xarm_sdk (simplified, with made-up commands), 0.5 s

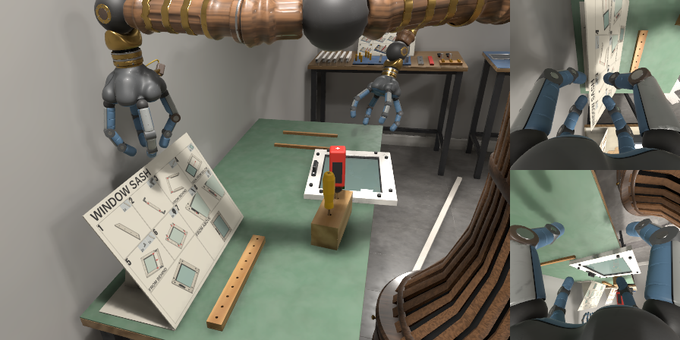R 349 -366 95, 26 46 -85, -31 88 37, 149, tips 0 -84 179, 85 0 179, 0 84 179, -84 0 179. L 885 431 317, -1 -1 -100, -77 -64 2, 51, tips 0 35 179, 36 0 179, 0 -35 179, -35 0 178. Base. Camera 442 1147 653, 23 -86 -46, -97 -23 -6
right.set_servo_cartesian([348.5, -366.1, 95.0, 156.2, 21.6, -170.0])
right.set_gripper_position(648)
right.move_thumb(0.0, -84.3, 179.2)
right.move_index(84.7, 0.2, 179.3)
right.move_middle(0.0, 84.3, 179.2)
right.move_ring(-84.1, -0.2, 179.1)
left.set_servo_cartesian([885.4, 430.6, 317.5, 179.0, 0.0, -50.1])
left.set_gripper_position(223)
left.move_thumb(0.0, 35.5, 179.0)
left.move_index(36.0, 0.3, 179.2)
left.move_middle(0.4, -35.5, 178.9)
left.move_ring(-35.4, 0.1, 178.4)
base.move(0.0, 0.0, 0.0)

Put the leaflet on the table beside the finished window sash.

right.set_servo_cartesian([348.3, -366.1, 95.0, 156.2, 21.6, -170.0])
right.set_gripper_position(649)
right.move_thumb(0.0, -84.4, 179.2)
right.move_index(85.1, 0.2, 179.2)
right.move_middle(0.0, 84.5, 179.2)
right.move_ring(-84.5, -0.2, 179.1)
left.set_servo_cartesian([894.3, 440.8, 317.6, 180.1, 0.2, -50.1])
left.move_thumb(0.0, 35.1, 178.7)
left.move_index(36.1, 0.4, 179.1)
left.move_middle(0.4, -35.7, 178.5)
left.move_ring(-35.0, 0.0, 178.5)
